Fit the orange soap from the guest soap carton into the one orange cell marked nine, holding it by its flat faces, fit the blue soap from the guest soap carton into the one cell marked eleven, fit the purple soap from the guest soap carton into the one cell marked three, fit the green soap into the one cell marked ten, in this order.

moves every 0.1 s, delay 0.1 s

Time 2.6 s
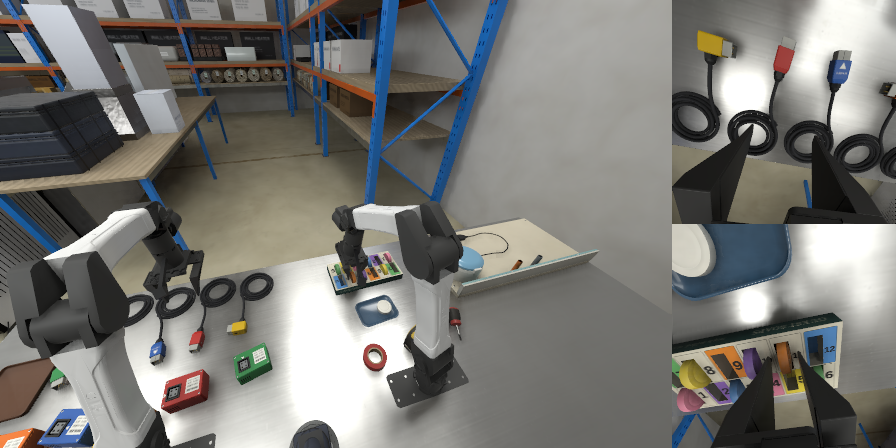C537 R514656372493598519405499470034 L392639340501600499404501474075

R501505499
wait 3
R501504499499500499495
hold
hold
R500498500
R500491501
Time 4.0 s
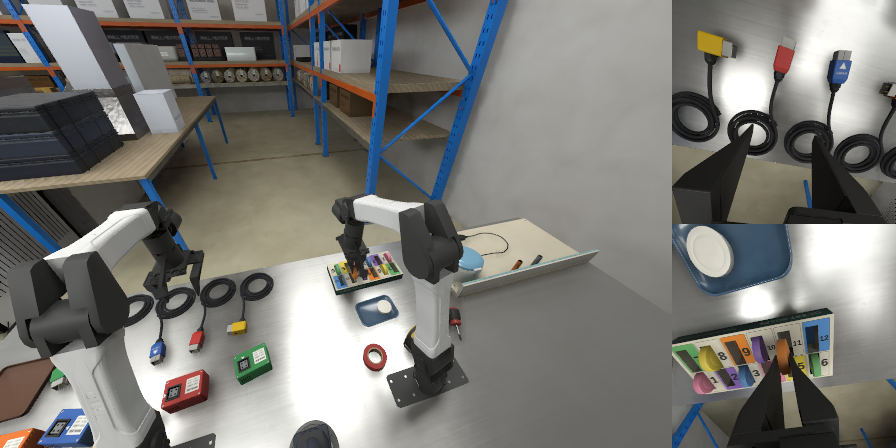C537 R516647372495599516405500470014 L392639340501600499404501474075

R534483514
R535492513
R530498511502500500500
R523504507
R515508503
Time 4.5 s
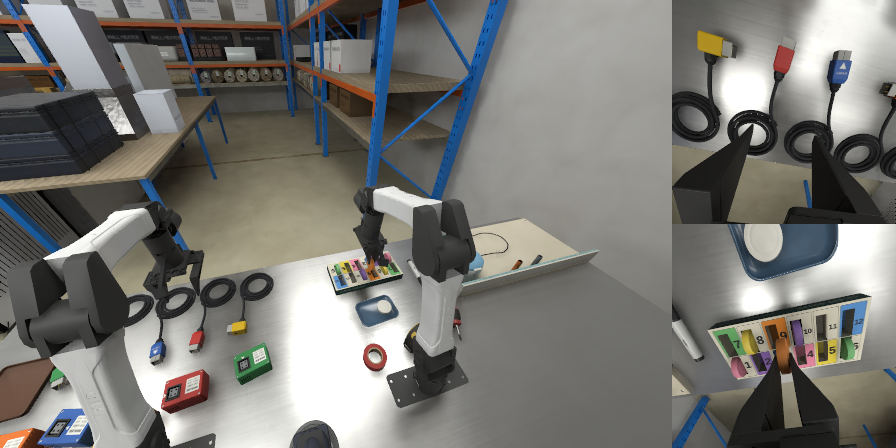C537 R531643378496598518404501471014 L392639340501600499404501474075

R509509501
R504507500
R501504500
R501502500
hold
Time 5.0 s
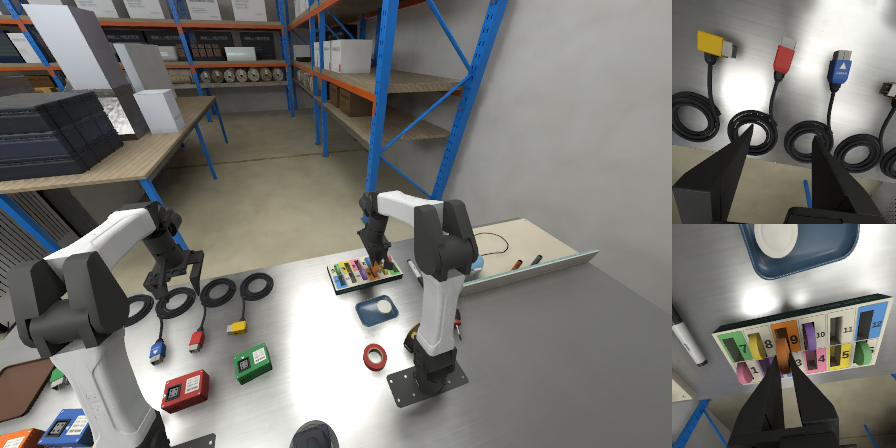C537 R534647378496598518404501471014 L392639340501600499404501474075

hold
hold
R500502498
R501504498
R501507497
R500509498
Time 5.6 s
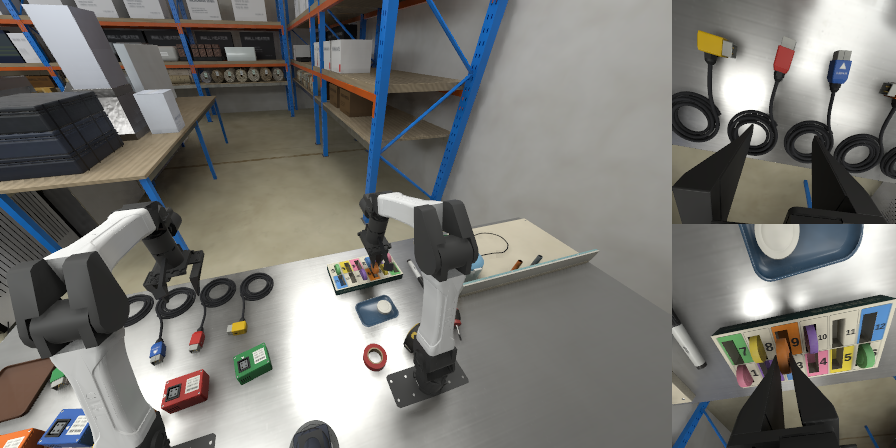C537 R534649378496598518404501471014 L392639340501600499404501474075

R501512498
R501512499
R500512499
R500512499
R500511498
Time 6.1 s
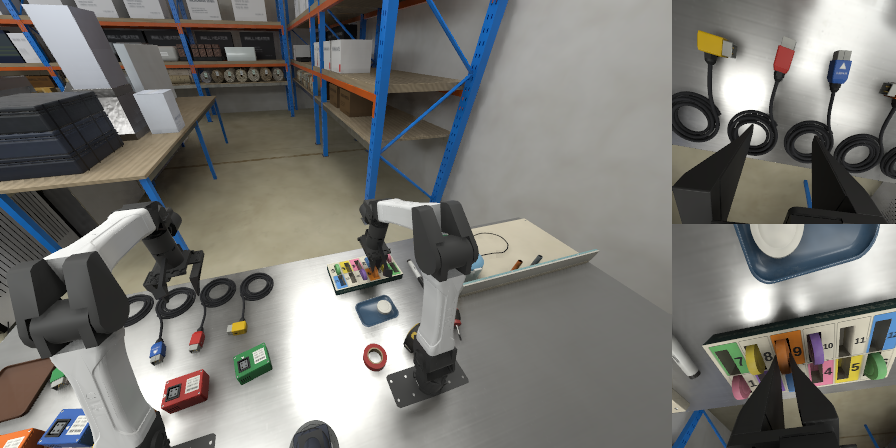C537 R534654378496598519404501471014 L392639340501600499404501474075

R500509498
R501507498498500500500
hold
hold
R500504497498500500519
R500503497
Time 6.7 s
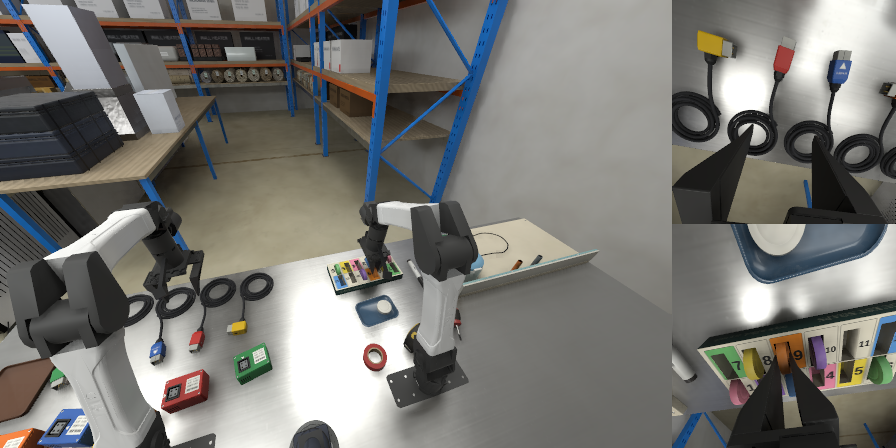C537 R534656378495598520404501471014 L392639340501600499404501474075

hold
R501503498
hold
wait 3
R500497498
R500491499
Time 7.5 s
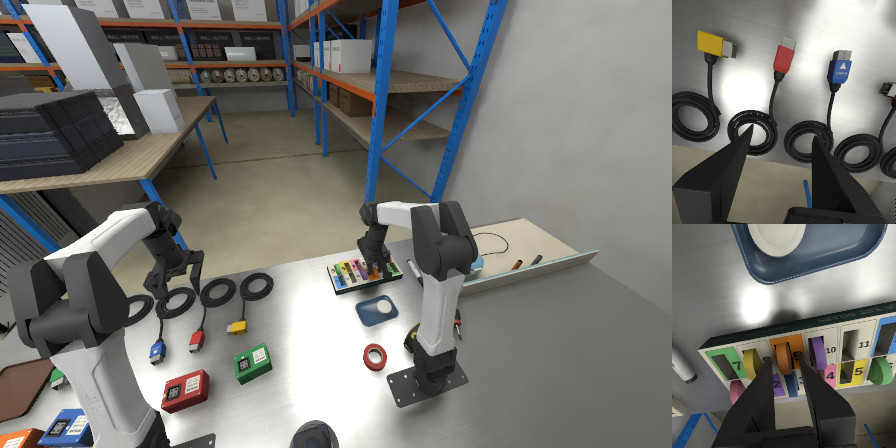C537 R534656378496598519404501471033 L392639340501600499404501474075

R500483501
R498478505
R494479512501499501500
R490484519
R488493524499499500500
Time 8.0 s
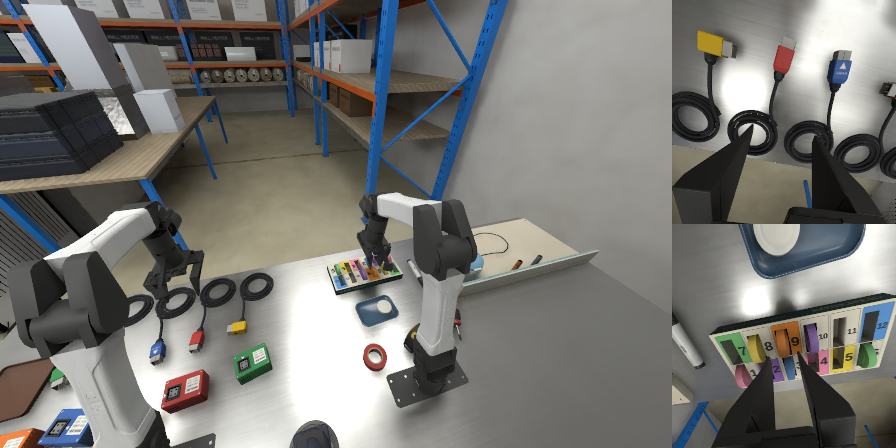C537 R533648380496598519405501470033 L392639340501600499404501474075

R487500524498498500500
R489504519
R493504512
R495503506
R496503503
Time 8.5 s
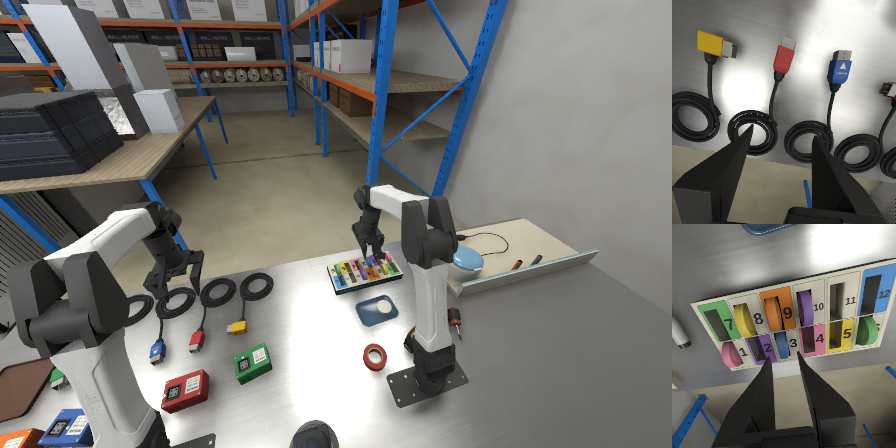C537 R529648389495598518405501469033 L392639340501600499404501474075

hold
hold
hold
R501508501499500500500
R504515502
R503520501499500500500
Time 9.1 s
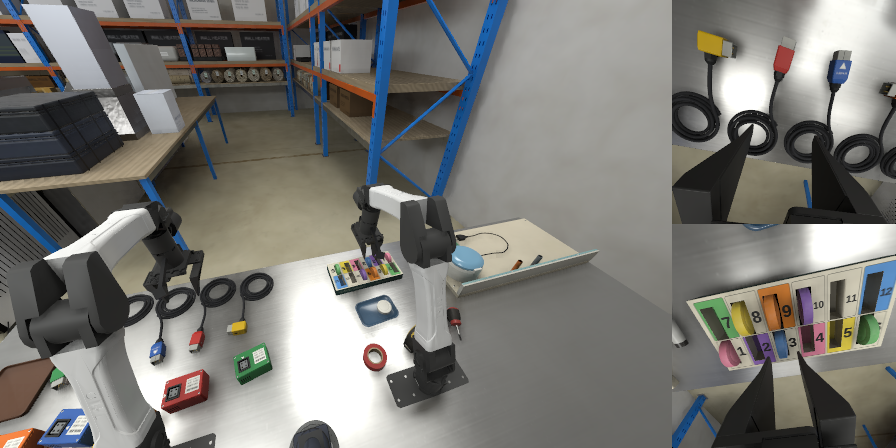C537 R530649390495598518405501470033 L392639340501600499404501474075

R503521500
R503518499
R502514498
hold
hold
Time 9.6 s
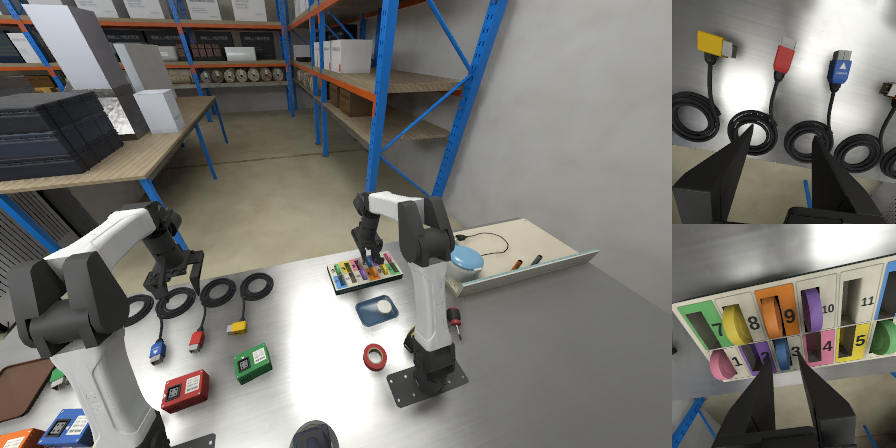C537 R530655390495598518405501470033 L392639340501600499404501474075

hold
R501506499499500500477
hold
hold
hold
hold
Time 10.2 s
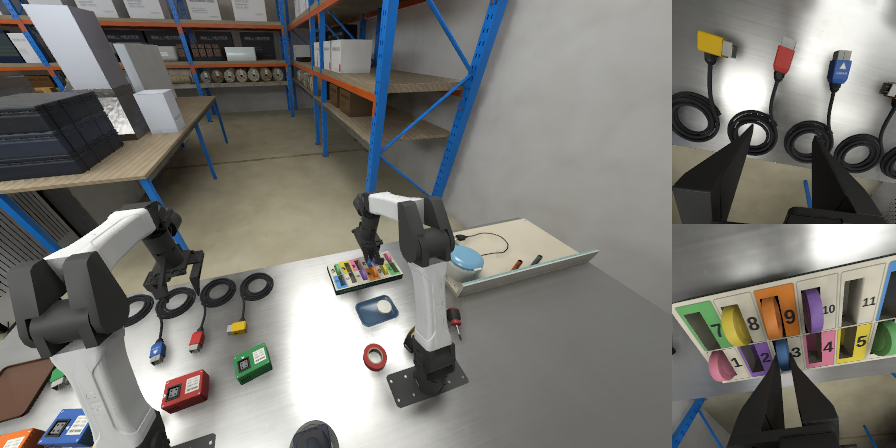C537 R530655390495598518405501470014 L392639340501600499404501474075

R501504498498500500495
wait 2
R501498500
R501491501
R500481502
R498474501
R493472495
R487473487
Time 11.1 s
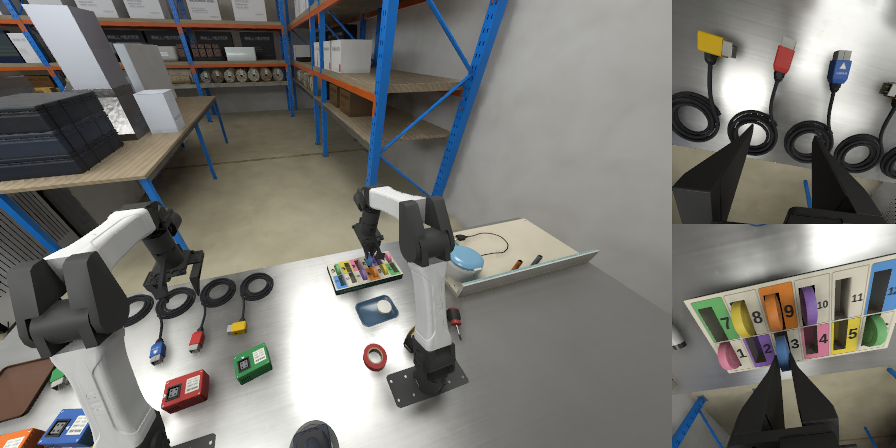C537 R530649390496598517405501469014 L392639340501600499404501474075

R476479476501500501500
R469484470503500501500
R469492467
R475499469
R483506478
